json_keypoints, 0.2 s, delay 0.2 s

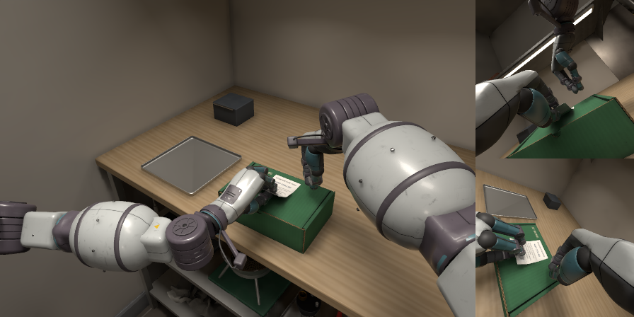R 813 -67 134, 1 0 -100, 76 65 0, 0, tips 21 49 153, 30 64 155, 6 63 153. L 745 16 111, 82 1 -57, -57 0 -82, 0, tips 22 -48 152, 29 -64 154, 6 -64 154. Base. Camera 188 -345 660, 64 52 -56, 60 -80 -5
{"right": {"points": [812.3, -66.3, 254.3, 805.4, -73.3, 134.2, 820.6, -60.3, 134.3], "thumb": [21.3, 49.2, 152.6], "index": [29.8, 64.4, 154.7], "middle": [5.9, 63.0, 153.5]}, "left": {"points": [646.5, 15.0, 179.8, 739.2, 15.7, 102.9, 750.6, 15.7, 119.3], "thumb": [21.7, -48.2, 152.5], "index": [29.3, -64.0, 154.1], "middle": [6.1, -64.5, 154.2]}, "base": [0.0, 0.0, 0.000]}

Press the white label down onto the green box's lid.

{"right": {"points": [812.7, -47.7, 251.2, 805.6, -54.7, 131.2, 821.1, -41.6, 131.3], "thumb": [21.6, 51.6, 151.9], "index": [29.5, 62.1, 153.9], "middle": [5.9, 63.1, 153.5]}, "left": {"points": [646.5, 15.1, 179.9, 739.1, 15.8, 103.0, 750.6, 15.7, 119.4], "thumb": [22.5, -59.6, 148.7], "index": [29.7, -56.1, 151.3], "middle": [6.4, -58.9, 151.8]}, "base": [0.0, 0.0, 0.001]}
